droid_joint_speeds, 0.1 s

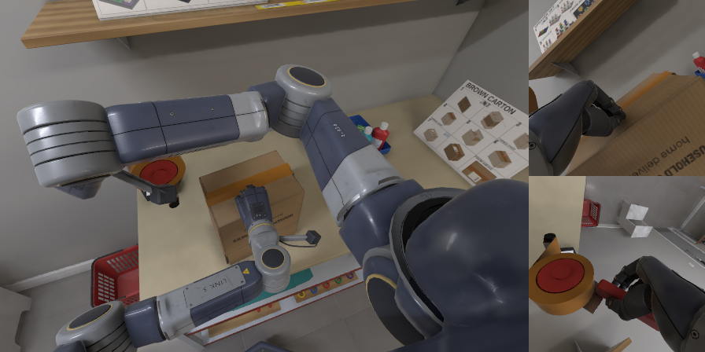R joints 5 93 -75 99 50 -89 -45, 509 57 515, 90 -25 -35, -5 76 -65, 15, tips 18 33 124, 21 65 126, 4 61 124, -13 58 121, -27 64 108. L joints -19 41 -81 77 -38 -78 91, 446 -206 274, 63 -17 -76, -74 20 -65, 0, tips 12 -49 121, 21 -51 126, 3 -54 126, -12 -48 122, -28 -49 109. Torso joints 822. Base. Head -29 50. Camera 101 -38 829, 56 -32 -77, -49 -87 0

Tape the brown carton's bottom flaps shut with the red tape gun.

[0.04, 0.05, 0.10, 0.02, 0.05, -0.05, -0.02, 1.00, 0.000, 0.000, 0.000, 0.000, 0.000, 0.000, 0.000, 0.000, 0.000, 0.000, 0.000, 0.000, 0.000, 0.000, 0.000, 0.01, 0.00, 0.00, 0.01, 0.00, 0.00, 0.00, 1.00, 0.000, 0.000, 0.000, 0.000, 0.000, 0.000, 0.000, 0.000, 0.000, 0.000, 0.000, 0.000, 0.000, 0.000, 0.000, 0.000, 0.000, 0.000, 0.00, 0.00, 0.00]
